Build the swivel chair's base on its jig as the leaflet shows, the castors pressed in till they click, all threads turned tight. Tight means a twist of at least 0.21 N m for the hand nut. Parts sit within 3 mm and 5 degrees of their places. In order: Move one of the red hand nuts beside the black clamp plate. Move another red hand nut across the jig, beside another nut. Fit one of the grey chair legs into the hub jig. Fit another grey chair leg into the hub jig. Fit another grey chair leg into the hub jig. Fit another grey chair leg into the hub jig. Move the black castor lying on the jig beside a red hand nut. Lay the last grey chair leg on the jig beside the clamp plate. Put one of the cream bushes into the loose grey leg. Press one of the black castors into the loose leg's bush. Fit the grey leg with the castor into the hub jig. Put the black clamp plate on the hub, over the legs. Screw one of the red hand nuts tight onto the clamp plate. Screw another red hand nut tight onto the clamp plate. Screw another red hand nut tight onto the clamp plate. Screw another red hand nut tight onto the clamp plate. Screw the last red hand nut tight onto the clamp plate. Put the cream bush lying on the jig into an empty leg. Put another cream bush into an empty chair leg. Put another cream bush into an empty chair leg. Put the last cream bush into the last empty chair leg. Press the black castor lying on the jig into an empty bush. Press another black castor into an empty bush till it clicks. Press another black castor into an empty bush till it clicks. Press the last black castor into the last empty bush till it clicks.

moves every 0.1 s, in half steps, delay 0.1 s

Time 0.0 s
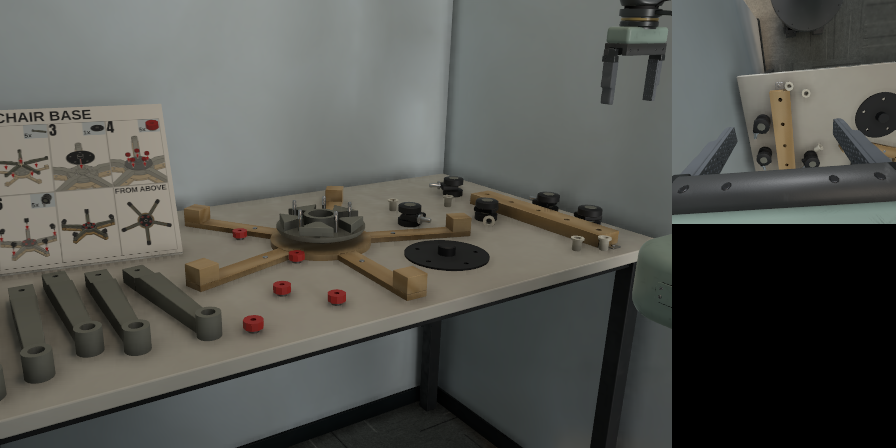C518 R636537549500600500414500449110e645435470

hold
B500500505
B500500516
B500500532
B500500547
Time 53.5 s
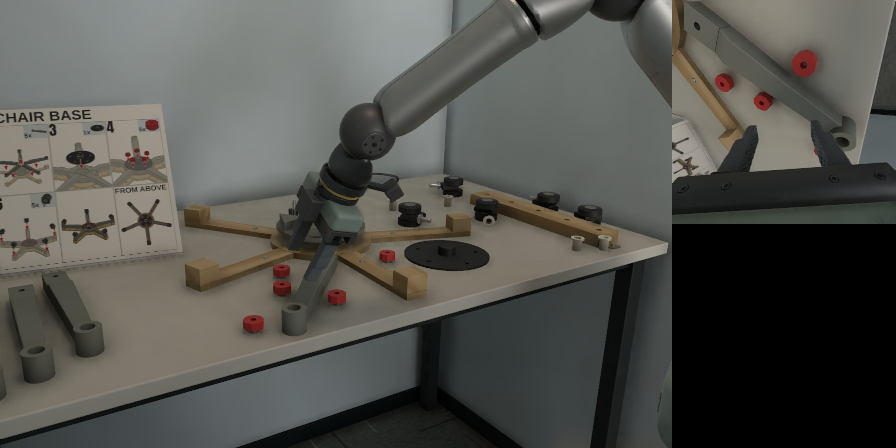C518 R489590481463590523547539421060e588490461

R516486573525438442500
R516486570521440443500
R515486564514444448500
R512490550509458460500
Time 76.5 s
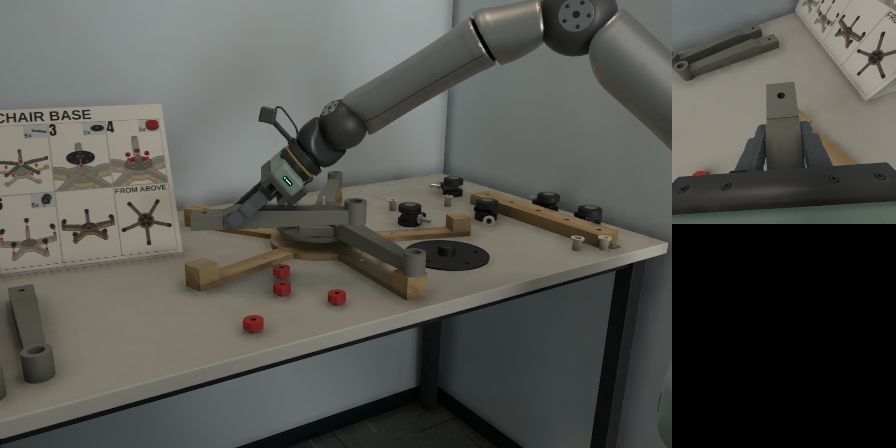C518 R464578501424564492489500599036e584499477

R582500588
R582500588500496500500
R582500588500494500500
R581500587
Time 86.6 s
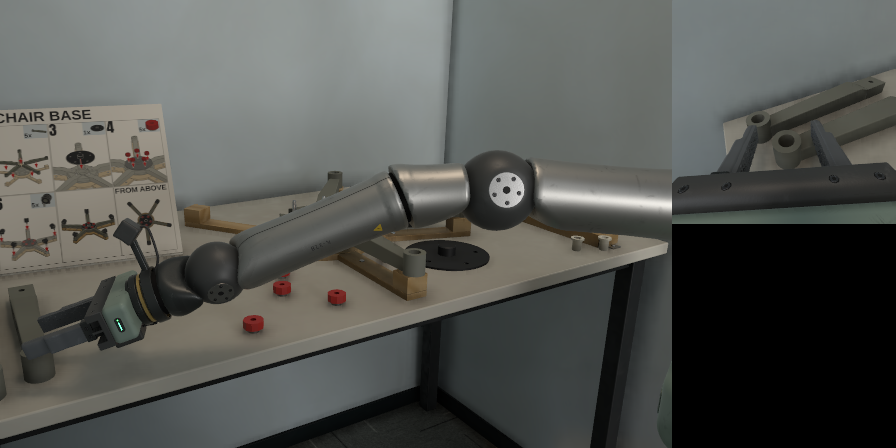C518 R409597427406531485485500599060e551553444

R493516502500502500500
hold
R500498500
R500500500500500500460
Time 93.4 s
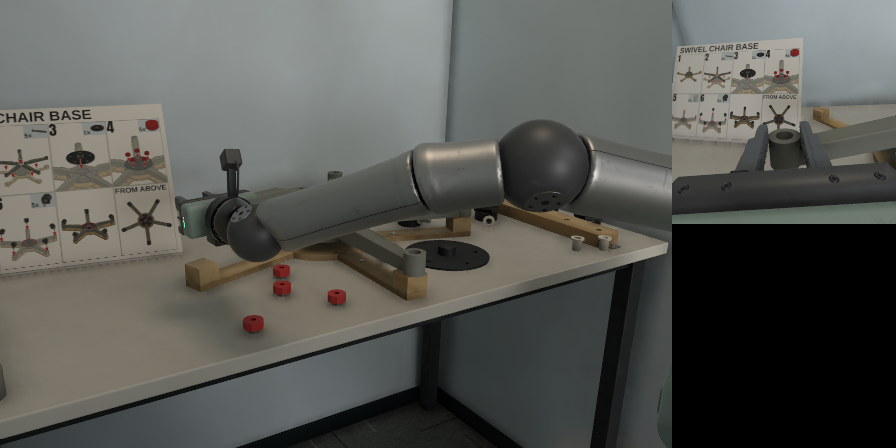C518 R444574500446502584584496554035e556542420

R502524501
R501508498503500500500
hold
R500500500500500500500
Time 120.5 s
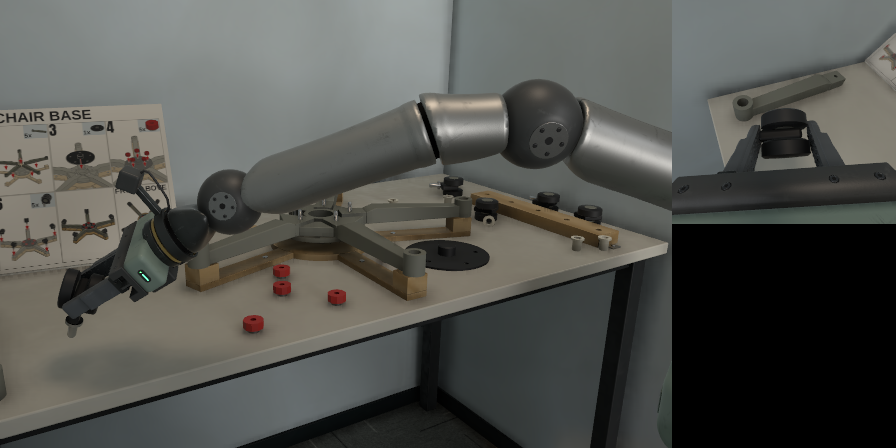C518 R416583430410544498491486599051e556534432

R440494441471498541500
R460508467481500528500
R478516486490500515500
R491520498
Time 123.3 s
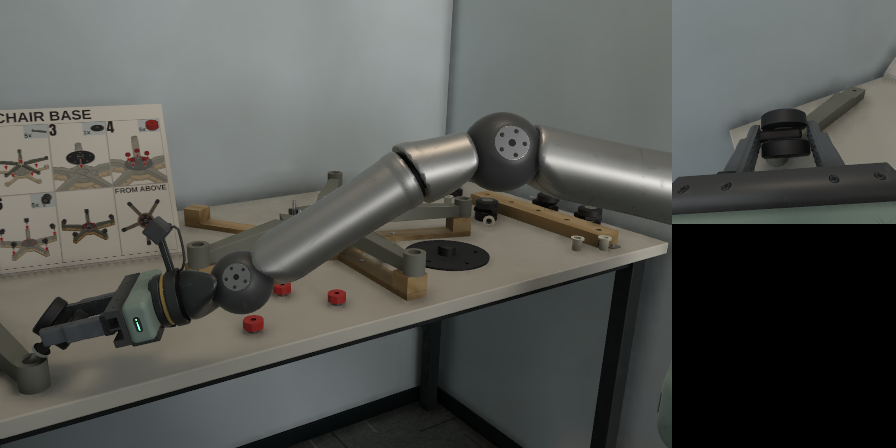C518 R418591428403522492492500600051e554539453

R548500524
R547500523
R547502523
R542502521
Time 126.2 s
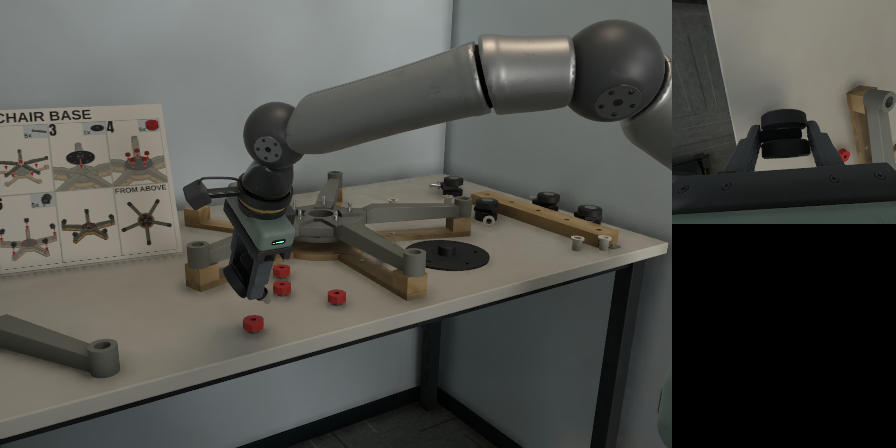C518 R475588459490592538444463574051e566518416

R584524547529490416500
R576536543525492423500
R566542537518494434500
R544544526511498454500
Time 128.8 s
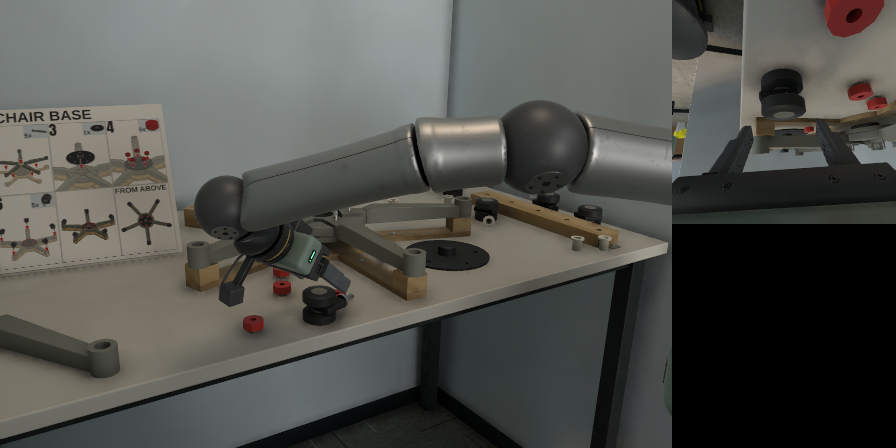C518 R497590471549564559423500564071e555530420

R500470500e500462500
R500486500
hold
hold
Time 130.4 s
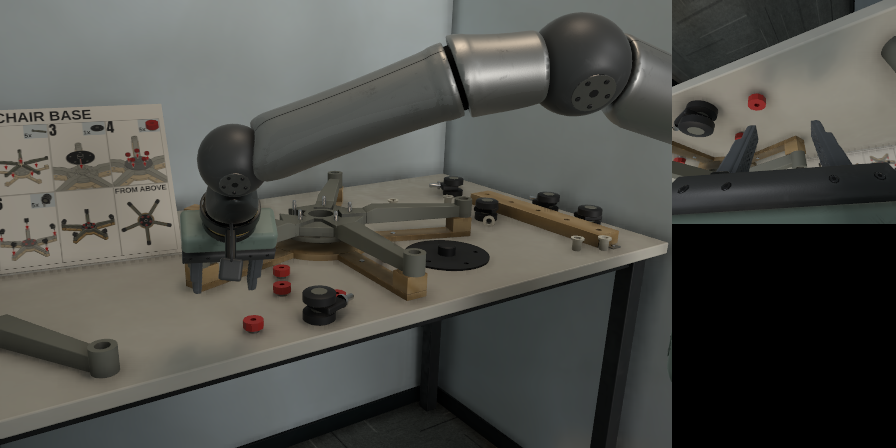C518 R459587446472582550409493459060e562511412

R399494430529418525500
R410494436534428525500
R433496449530448521500
R456496469522468517500
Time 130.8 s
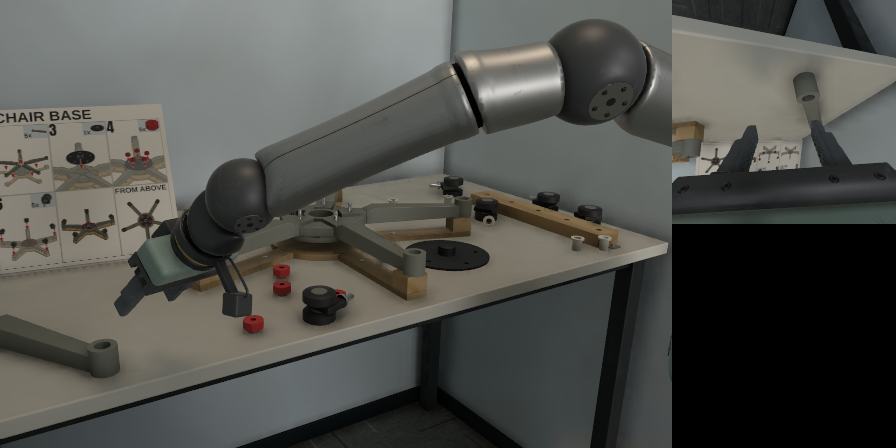C518 R438586431433564538447496415060e562517407

R479498484512484511500
R494500495503494503500
hold
hold
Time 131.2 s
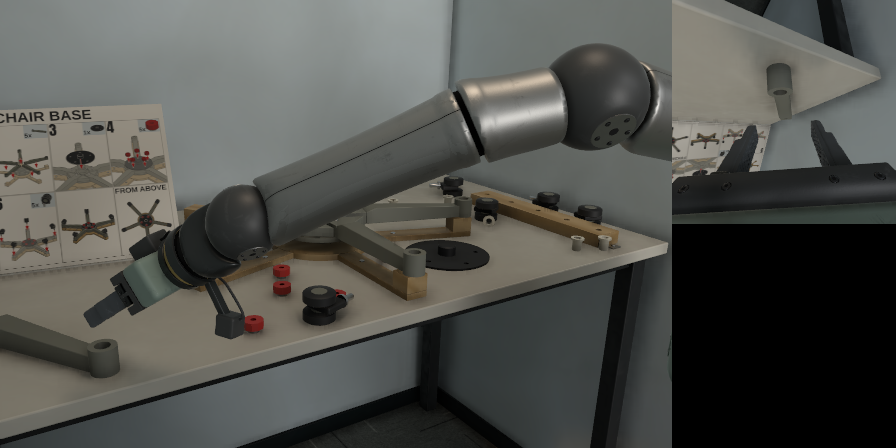C518 R434585428426557535457500410060e562519405

R490522505
R481544513
R474560517
R475558516502500501500
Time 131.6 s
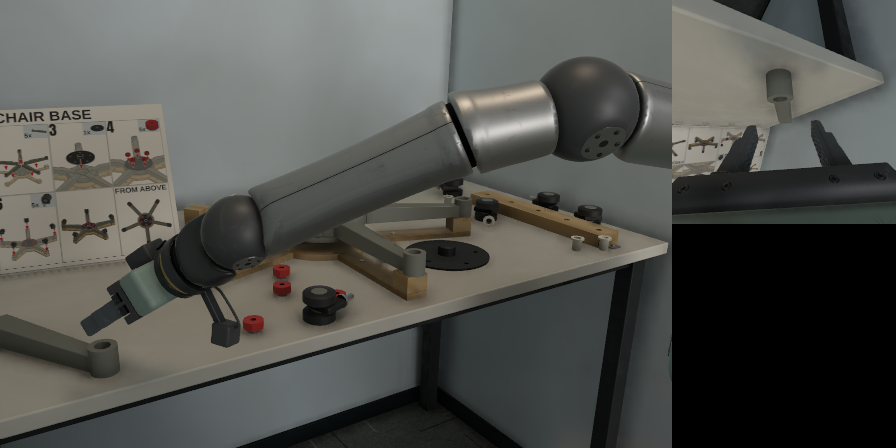C518 R431592430426558535457500410060e558528409

R481550513
R486538507
R490526505
R495522503
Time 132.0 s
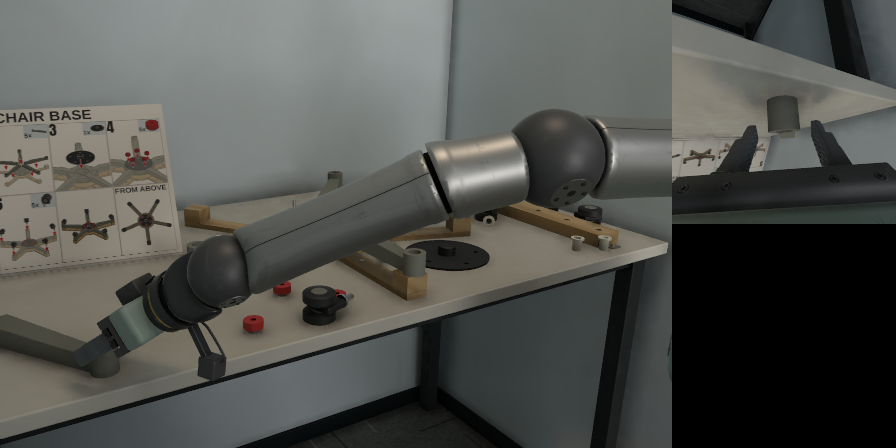C518 R427602432426557536457500410060e556538413

R497512500
hold
R500500500
R500500500500500500460
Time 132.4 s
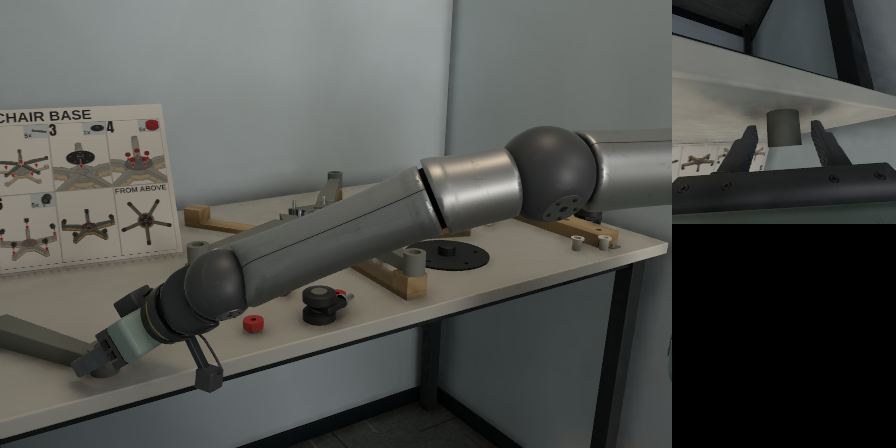C518 R427604432426557535457500410060e555540413

R500500500500500500460
R500500500500500500460
R500500500500500500490
R500500500500500500490
R500500500500500500490
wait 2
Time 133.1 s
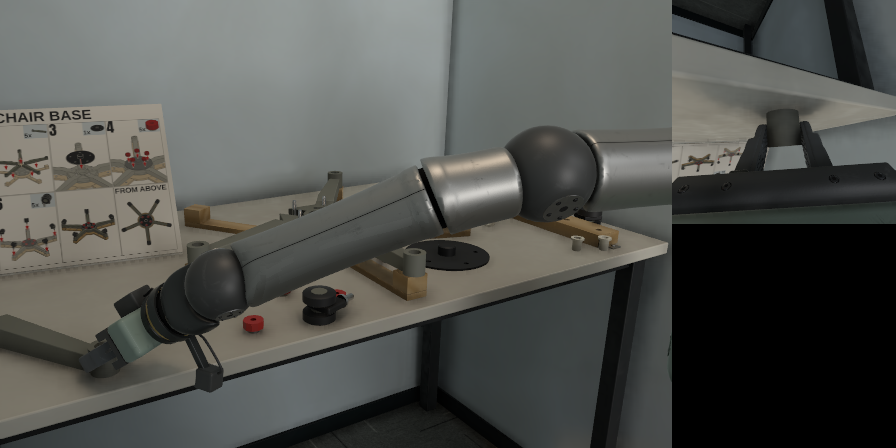C518 R427604432426557535457500410036e555540413

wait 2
R500488500
R500474500
R499454502
R503440503
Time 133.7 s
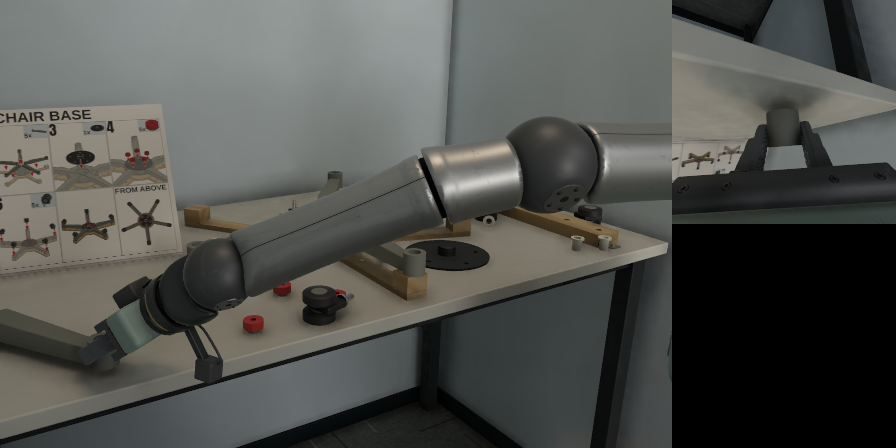C518 R427599432426558535457500410036e556536413

R513430506499504502500
R523428513497508497500
R535430520495510496500
R546430527494512498500
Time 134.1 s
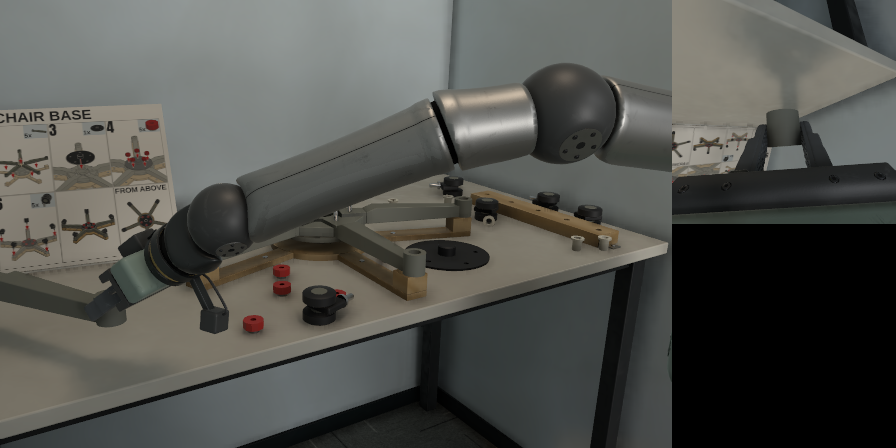C518 R432584435430561537452498412036e559519412

R550430528493514496500
R551430529494514495500
R551432529494516495500
R551430529494516495500
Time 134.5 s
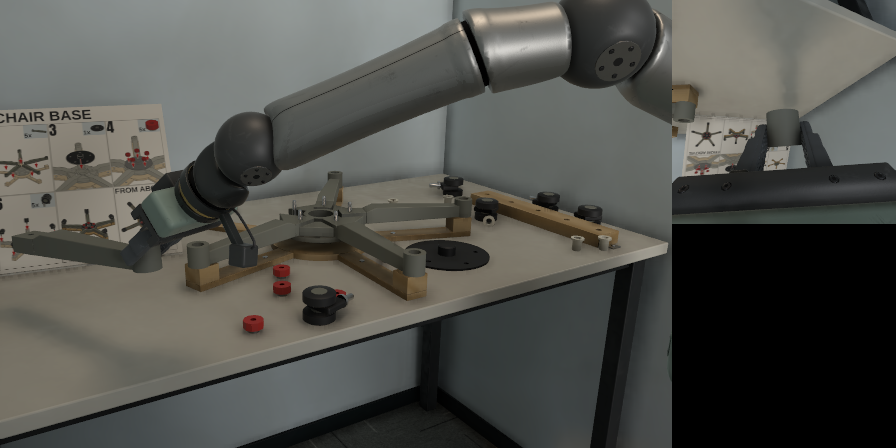C518 R443569441437566541443496418036e566501412

R550430531494516495500
R552432532495516496500
R556444533495516496500
R562456536495520496500
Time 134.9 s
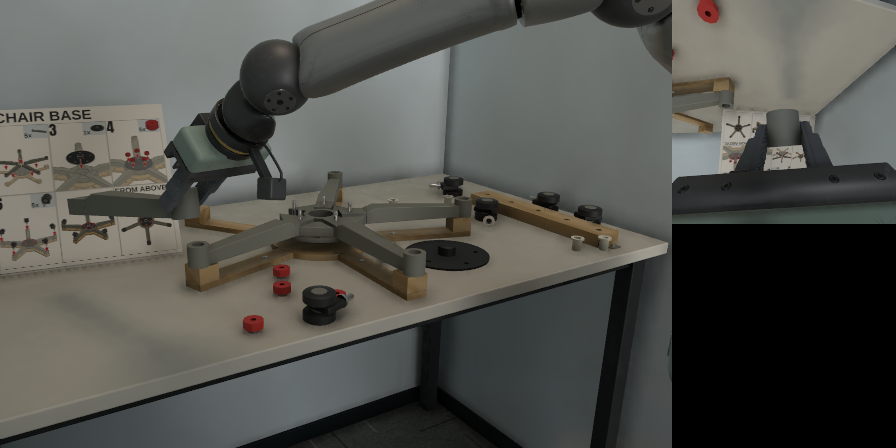C518 R454556447444570544434495425036e572491414

R571474541494522495500
R576490543495524493500
R581498547495526493500
R581500544497526495500
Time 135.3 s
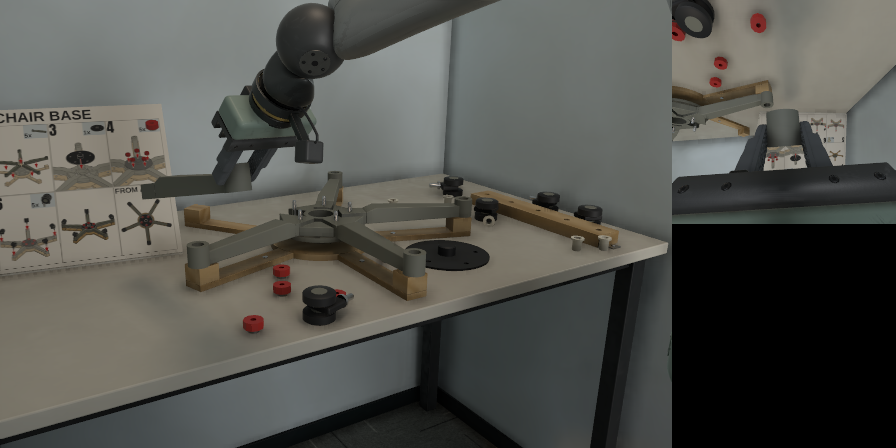C518 R472552458458576549420495440036e582479415

R582498546498528496500
R582498546500528494500
R582500546500526494500
R582500549501528496500
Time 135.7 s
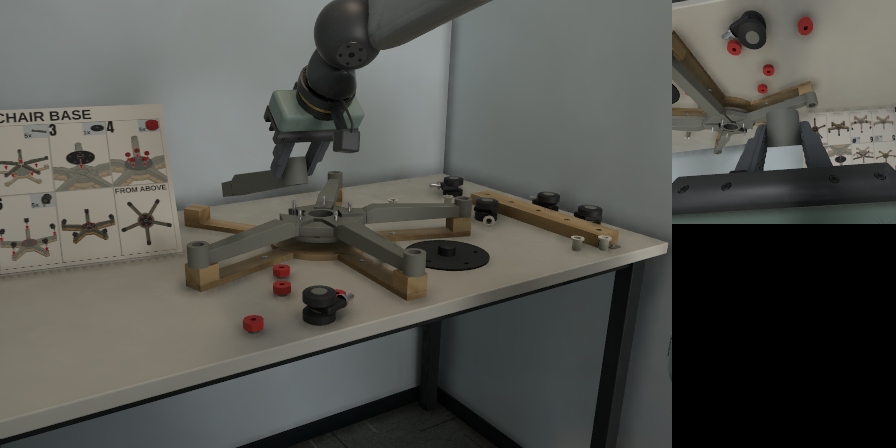C518 R489552467471578555410497455036e587474414

R581500547501528496500
R581500544501526496500
R582498546504528495500
R584498547507528495500
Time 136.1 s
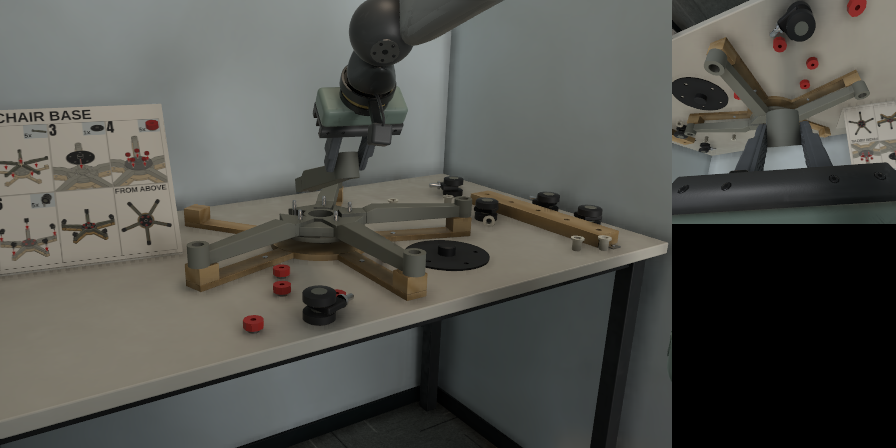C518 R509552478488579560402501478036e594469414

R582498546508526497500
R582496546507526498500
R581498544508528497500
R581498544508528497500
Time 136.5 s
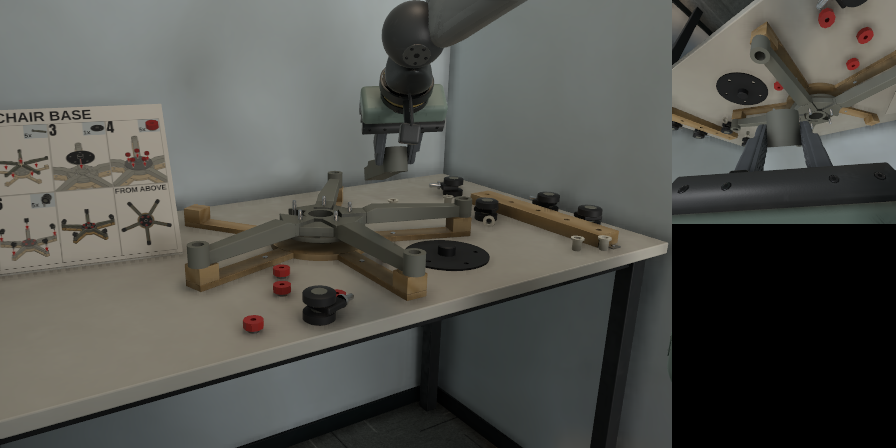C518 R528552488503577564400504499036e598466414

R581498544510526498500
R581500544513524498500
R573514541511522496500
R565532536510520498500
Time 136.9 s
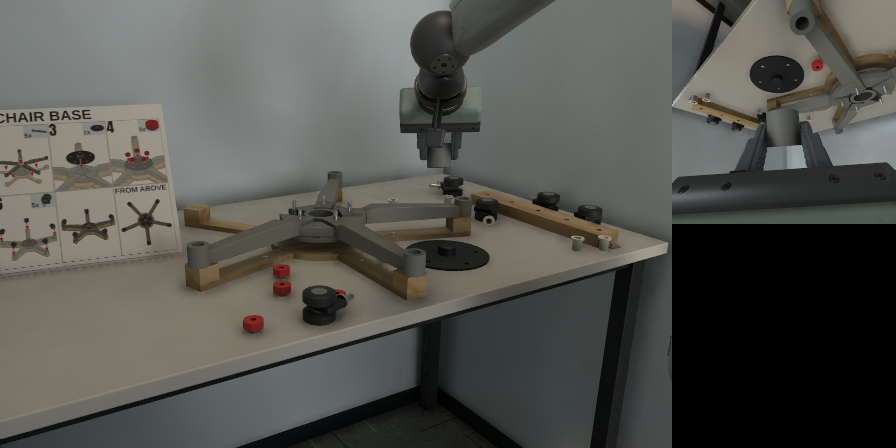C518 R545553498516572567402505518036e600466412

R557548532510518498500
R553562528510516498500
R548568527511514499500
R547568525511514499500
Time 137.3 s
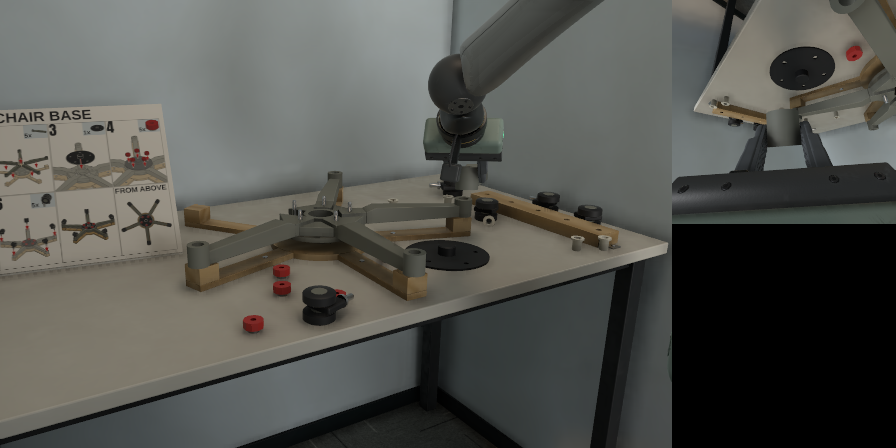C518 R557566505525568569405504531036e591474409

R548568524510514498500
R550570525510514498500
R548568527511514499500
R547568525511514499500
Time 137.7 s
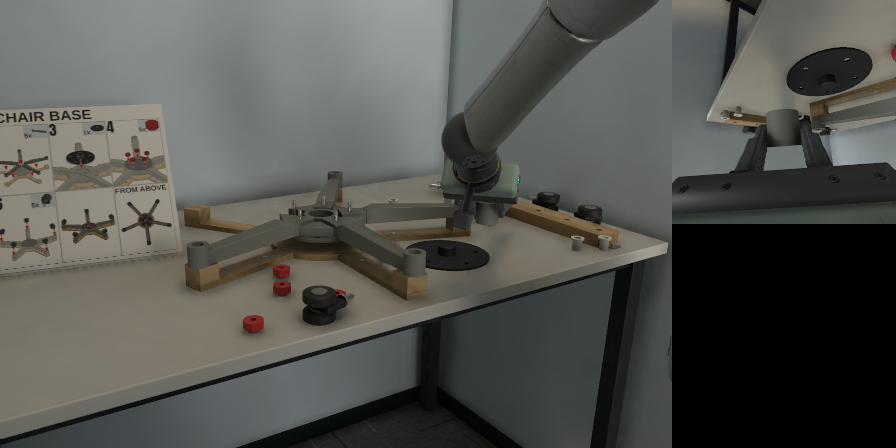C518 R568582511533563570409502541036e578487406

R544566523510512498500
R538562520510510498500
R528554514508506499500
R516544509506504500500
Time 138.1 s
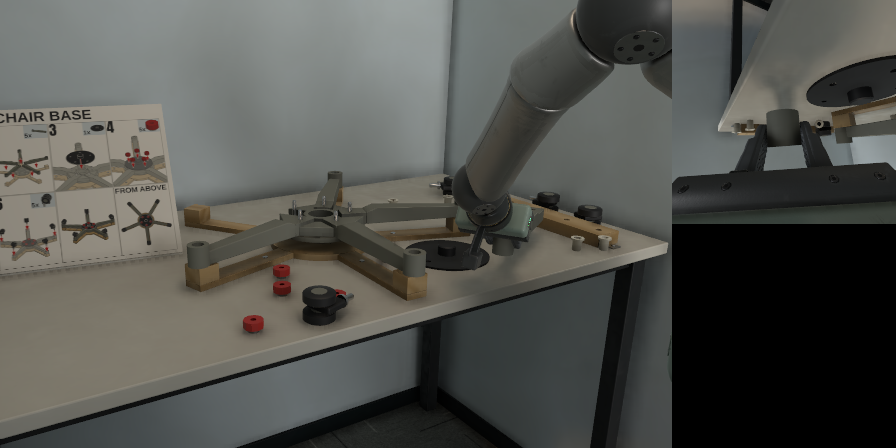C518 R577596515539558571412500548036e568502406

R507536504
R500532500
R500522497
R500512500
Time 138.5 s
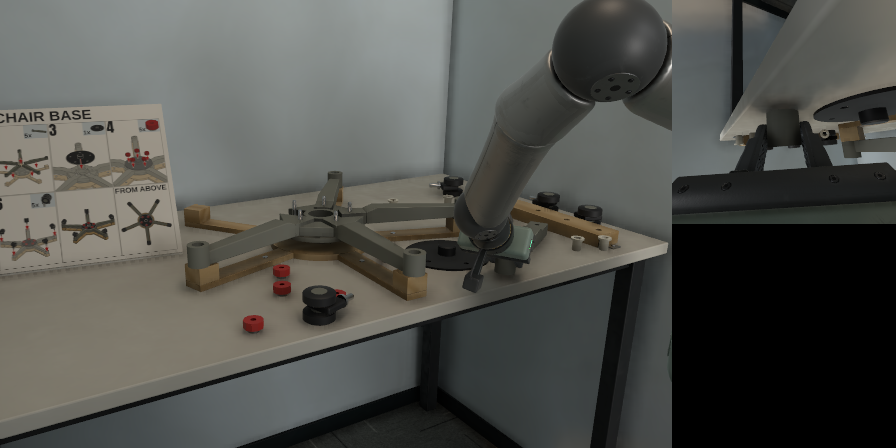C518 R577603515540557572413499549036e565509407

R500506500
hold
hold
hold
R500502500498500499520
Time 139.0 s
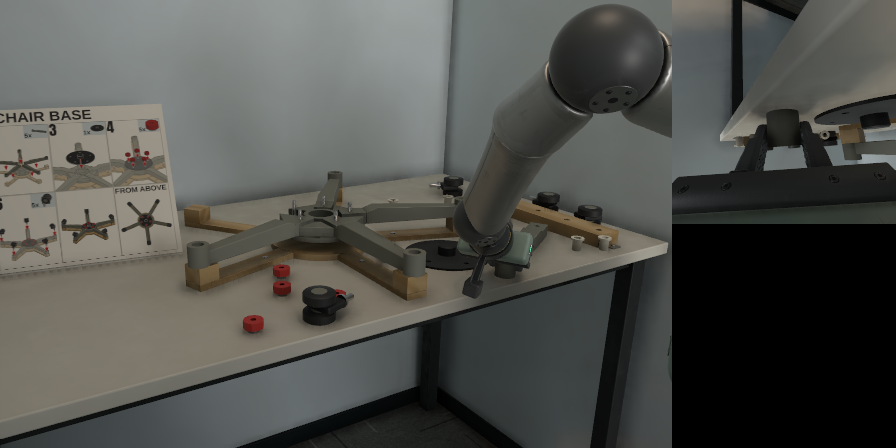C518 R577604515540557572413499549036e564511406

hold
hold
hold
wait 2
R500488500
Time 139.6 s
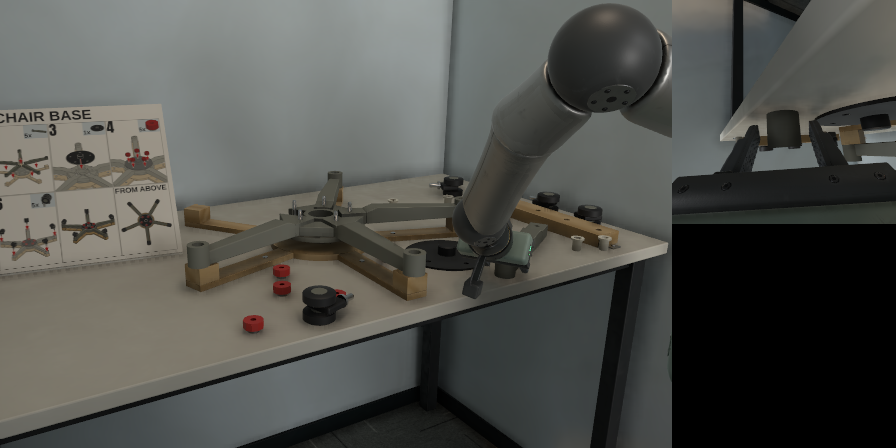C518 R577604515540557572413500549056e564510407

R502474501500502503500
R512452508501508514500
R522434514502516525493
R538422523503530542500
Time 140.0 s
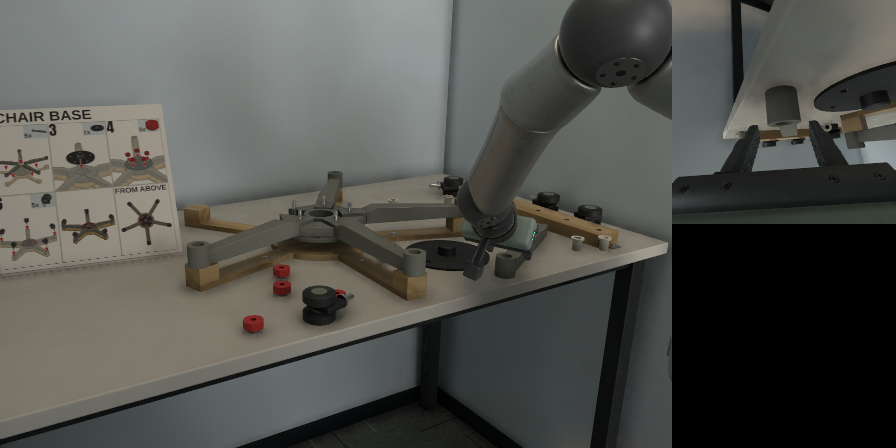C518 R580594517539561569417491555049e569500408

R553422531502544555500
R563440537501554562500
R565464538500558564500e561402591
R565484538497564561500e560416604
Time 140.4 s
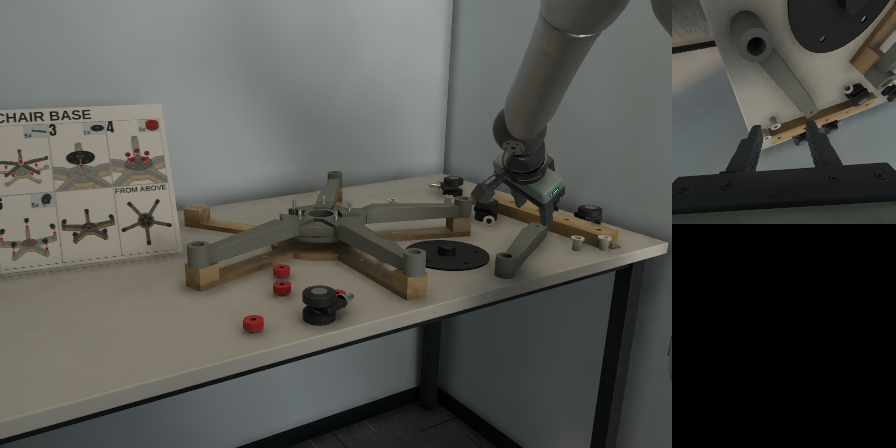C518 R593581525531577556456460580049e581476424

R566498540497568558500e558430610
R565504538495572554500
R568504538492574552500
R568502538489576546500
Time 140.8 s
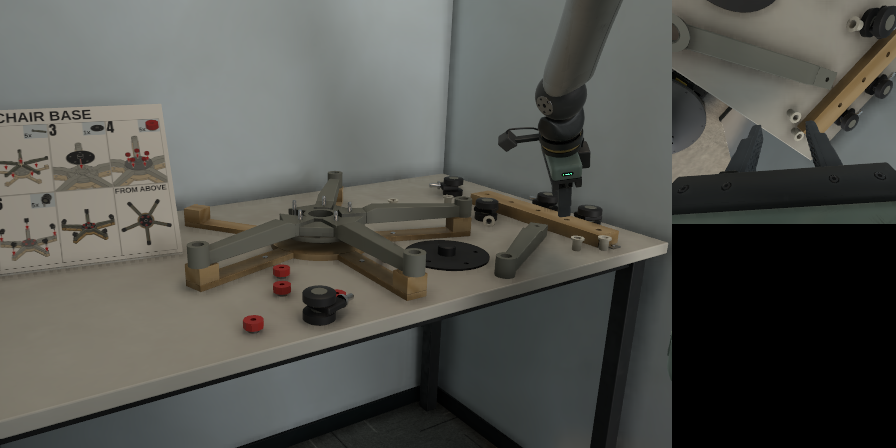C518 R608581533521591537523459588049e595463449

R565502538487578542500
R563502537484580536500
R566500537481580534500
R563502537481578528500
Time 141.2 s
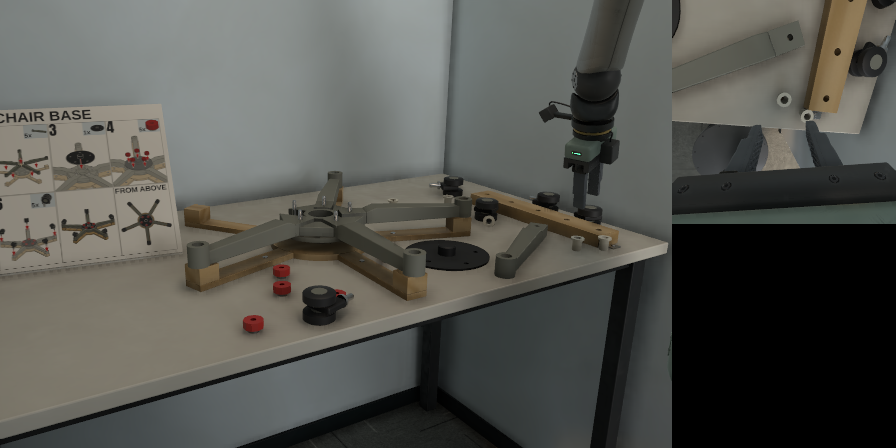C518 R622582541509598516579483558049e605461468

R559502533480574523500
R543500524484556515500
R528500517488536508500
R513500506495516503500
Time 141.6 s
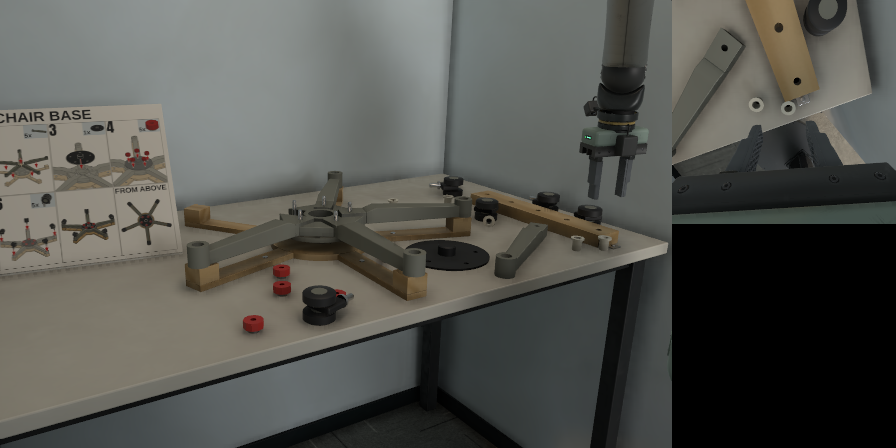C518 R632582547500600501598500520049e605467482

R504500501499504502500
hold
hold
R500512500
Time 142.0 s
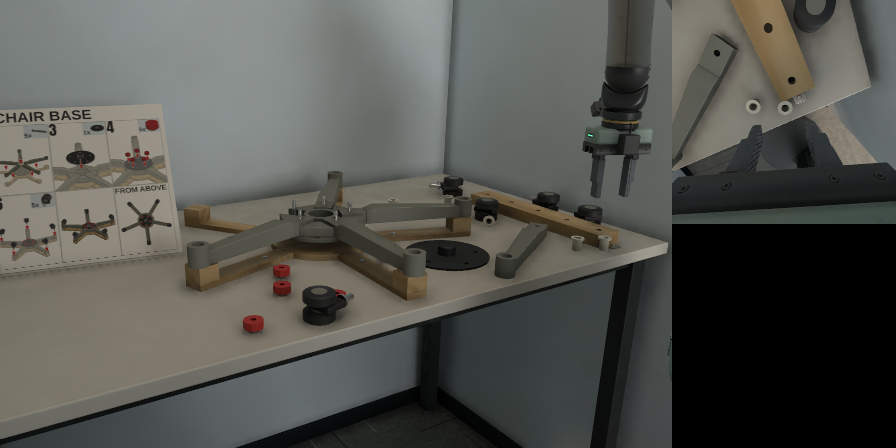C518 R633582547500600500598500518049e605467482

R500528500
R500548500
R501562498
R501564498
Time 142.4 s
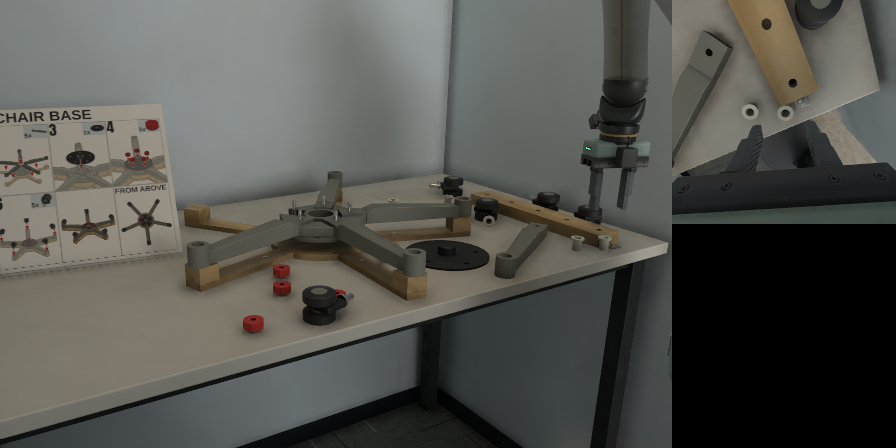C518 R633592547500600500598500518049e604471488

R501558498
R500546500
R500534500
R500522500
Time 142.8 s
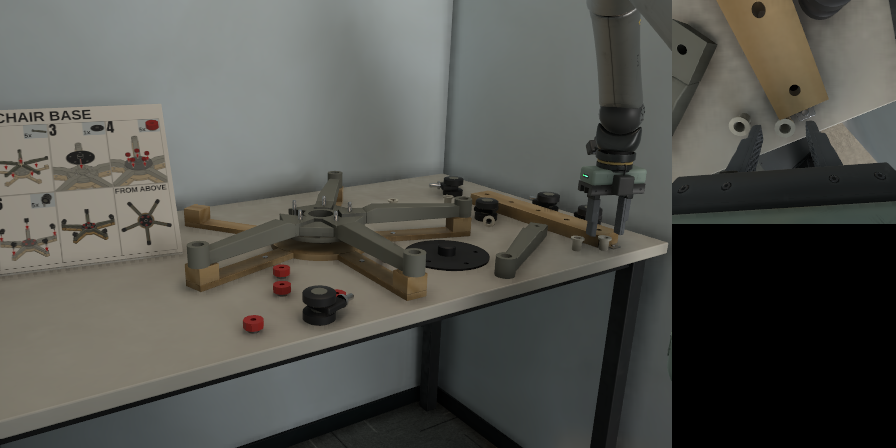C518 R633602547500600500598500518049e603476495

R500514500
R500508500
hold
hold
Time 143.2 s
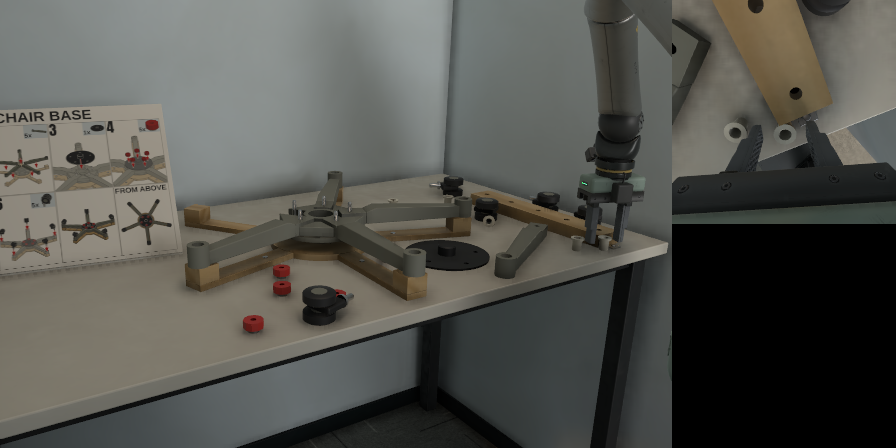C518 R633604547500600500598500518049e603477496

R500498500500500500460
R500500500500500500460
R500500500500500500463
hold
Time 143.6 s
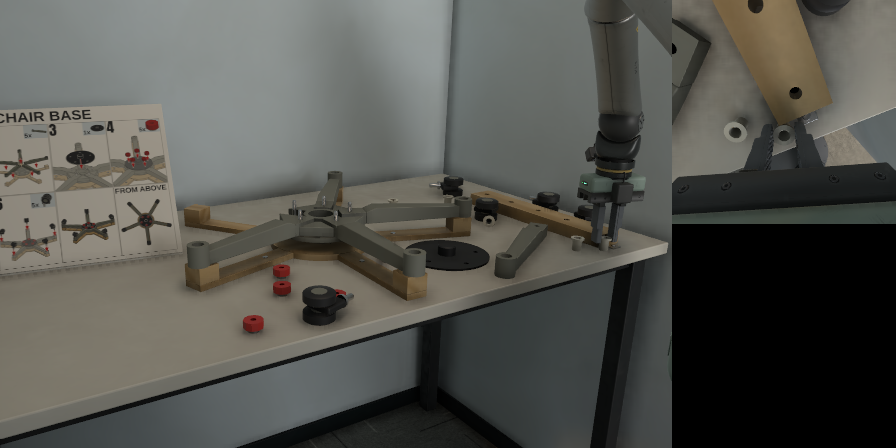C518 R633604547500600500598500518024e603477496

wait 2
R500490500
R497478497500498500500
R482466490500492500500
R460462478500482500500
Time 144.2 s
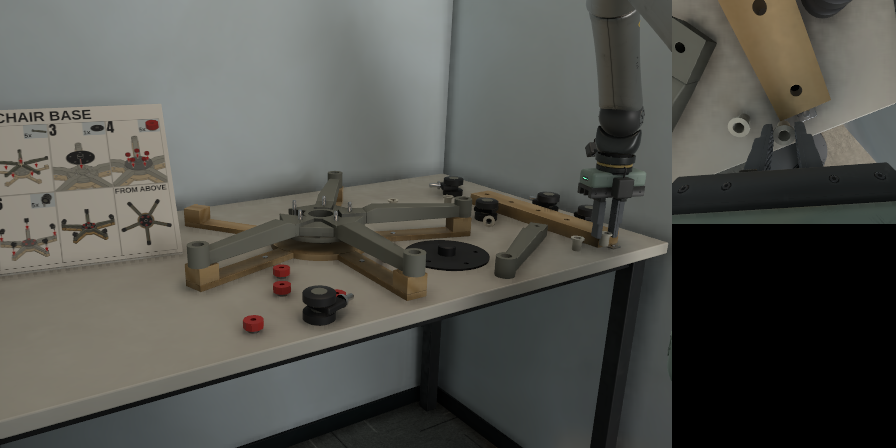C518 R631600546500600500598500520024e603474492

R434466463500468500500
R413476447498456499500
R400482441498450499500
R394484439500448500500
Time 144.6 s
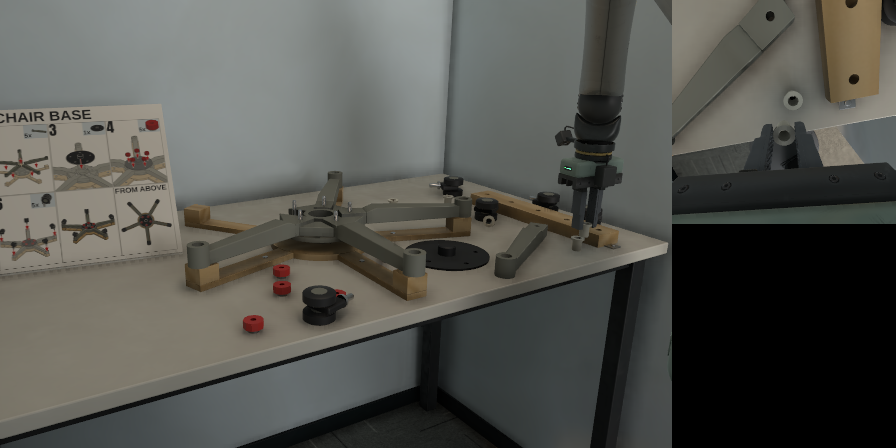C518 R613594536500600500587500549024e600467477

R393484437500448500500
R393484437500448500500
R396484440499450502500
R401488442499452502500
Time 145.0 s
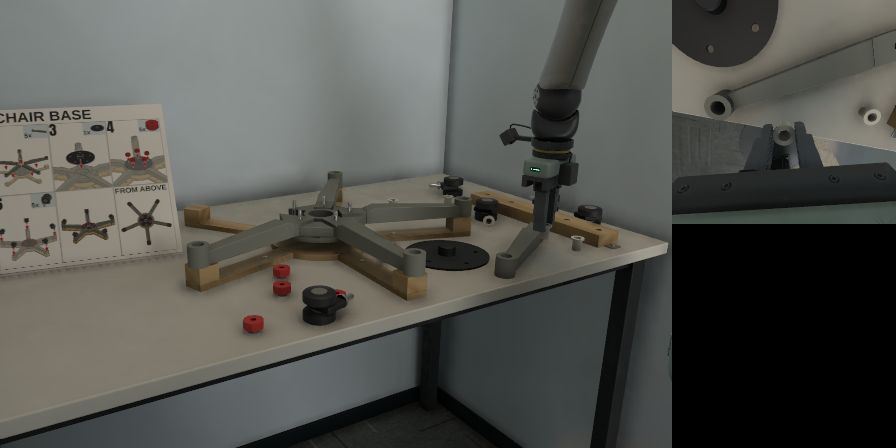C518 R589590522500600500561500580024e599463463

R419500453500462500500
R443514465500472500500
R469520484499484502500
R490518494
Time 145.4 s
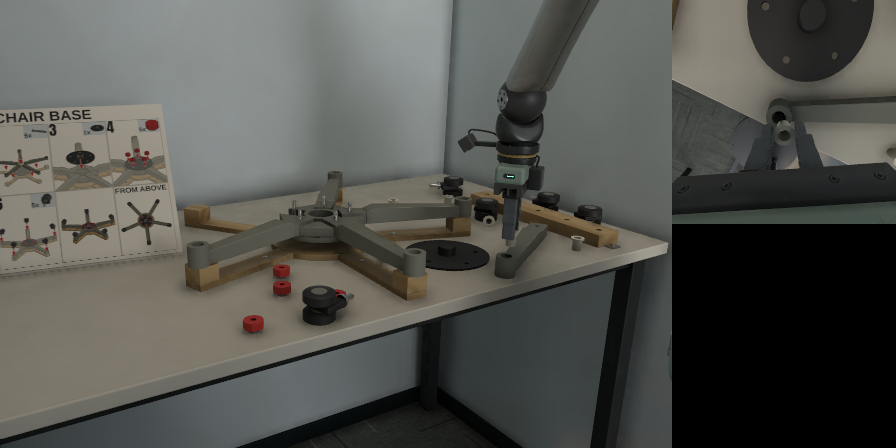C518 R576592514500600500541500591024e595464459

R498510499
R502504501
hold
hold
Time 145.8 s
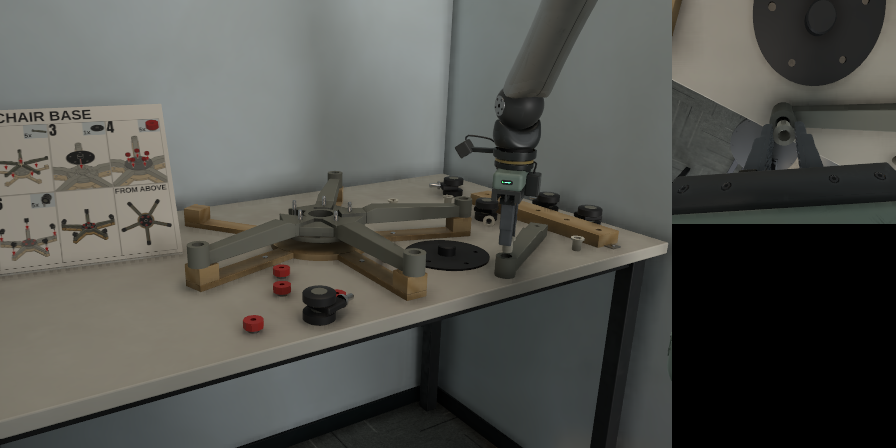C518 R576594514500600500541500591024e595465460

R498500499
R498502499
R498506499
R498508499
R500510497
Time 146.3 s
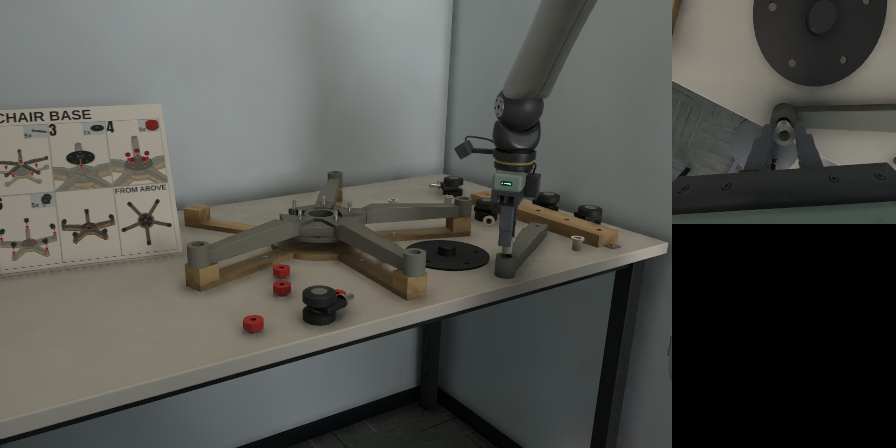C518 R576594514500600500541500591024e594466460

R501514498
R500518500
R499518502
R500514500
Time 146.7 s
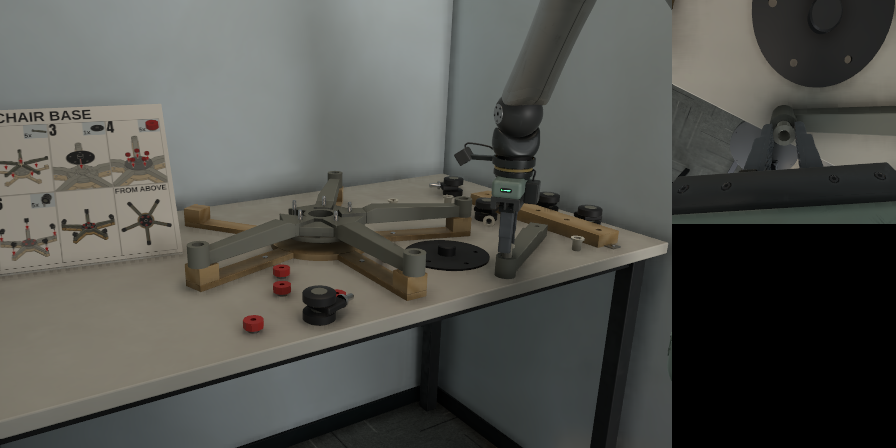C518 R576598514500600500541500591024e592467462

R500510500
hold
hold
hold
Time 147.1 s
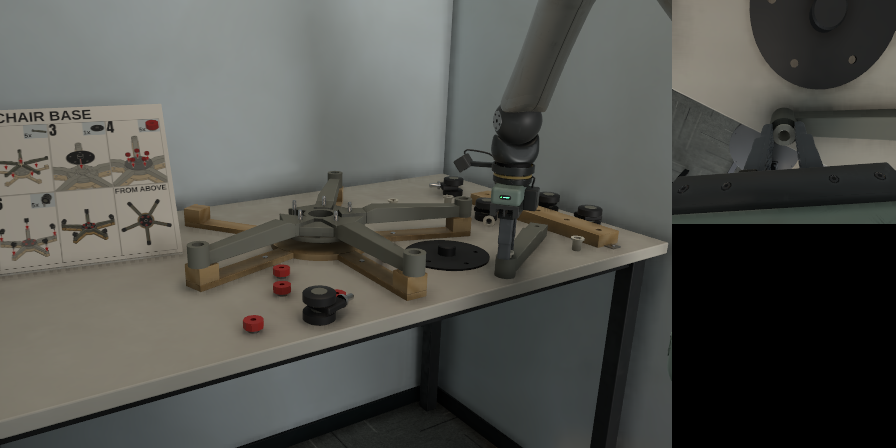C518 R576600514500600500541500591024e591468463

R500500500500500500521
hold
hold
hold
hold
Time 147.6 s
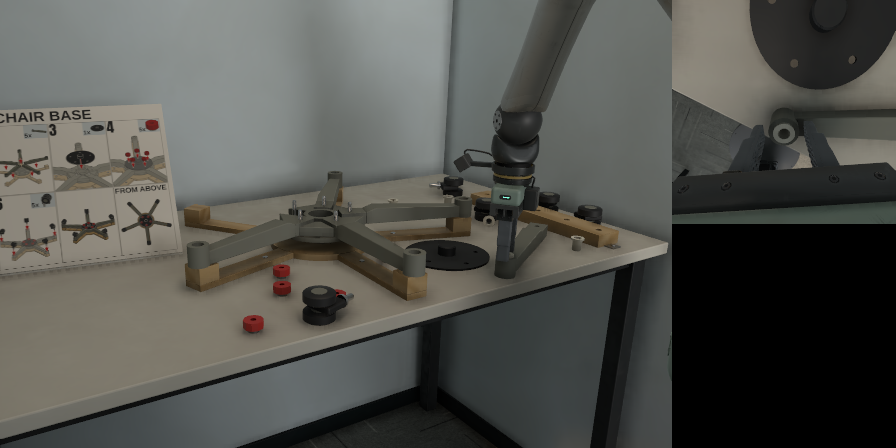C518 R576600514500600500541500591045e591468463

hold
R500488500
R502476504
R511466521501498498500
R521462543500496497530
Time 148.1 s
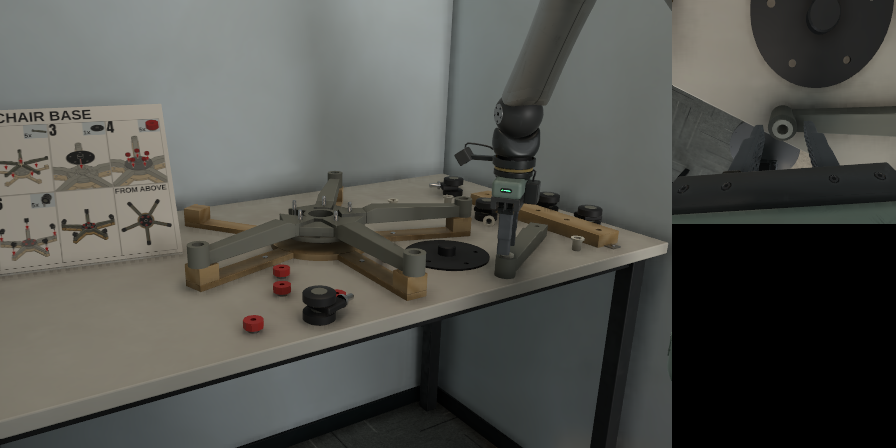C518 R577595516500600500541500591045e594466461

R536468571498492496500
R547476598498490493500
R552482610499490492500
R557484614499490492500
